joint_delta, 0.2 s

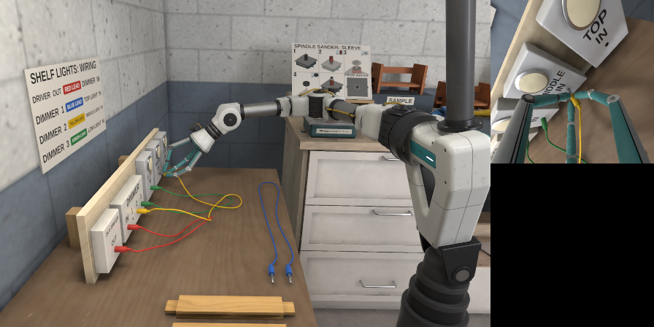R joints 102 72 -95 84 -89 36 -1, 791 -412 57, 73 16 -66, -64 -14 -75, 11, tips 0 -10 198, 11 6 199, -12 4 199. Torso joints 185. Base. Camera 542 757 529, -2 -94 -35, -100 1 3

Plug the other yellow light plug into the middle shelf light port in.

R499498500498500498499505t500493502i503502501m498504501 B500500500
